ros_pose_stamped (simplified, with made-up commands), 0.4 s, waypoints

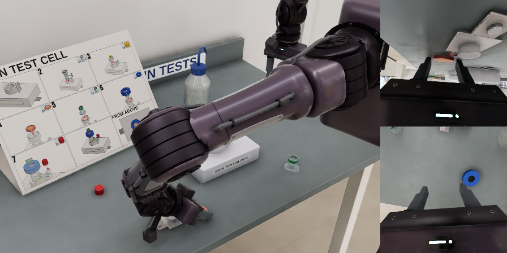R 392 -243 175, 0 0 -100, 100 5 0, 67. L 338 216 18, -10 -75 -65, 99 -13 0, 52. Base. Camera -165 915 844, 51 -66 -56, -78 -63 3
right_pose: {position: {x: 0.3924, y: -0.2435, z: 0.1753}, orientation: {x: -0.690, y: -0.723, z: -0.002, w: 0.000}}
right_gripper: {position: 0.0672}
left_pose: {position: {x: 0.3378, y: 0.2156, z: 0.0176}, orientation: {x: 0.682, y: 0.601, z: -0.313, w: 0.275}}
left_gripper: {position: 0.0516}
base: {forward: 0.0000, left: 0.0000, turn_left: 0.000}

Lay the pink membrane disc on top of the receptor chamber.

right_pose: {position: {x: 0.3921, y: -0.2434, z: 0.1754}, orientation: {x: -0.691, y: -0.723, z: -0.003, w: 0.001}}
left_pose: {position: {x: 0.3368, y: 0.2152, z: 0.0155}, orientation: {x: 0.681, y: 0.600, z: -0.315, w: 0.277}}
left_gripper: {position: 0.0416}
base: {forward: 0.0000, left: 0.0001, turn_left: 0.000}
